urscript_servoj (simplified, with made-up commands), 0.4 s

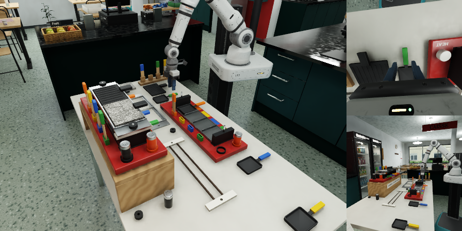R joints 83 39 120 0 21 -11, 113 -447 71, 0 0 -100, 96 29 0, 39. Torso joints 611. Base. Camera 1370 -705 719, -81 17 -56, 21 98 0
servoj([1.4540, 0.6859, 2.0927, 0.0045, 0.3598, -0.1866])
rq_move(165)
set_torso([0.611])
set_base([0.000, 0.000, 0.0000])

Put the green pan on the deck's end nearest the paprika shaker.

servoj([1.4409, 0.8059, 2.0453, 0.0057, 0.2896, -0.1659])
set_base([0.000, 0.000, -0.0002])
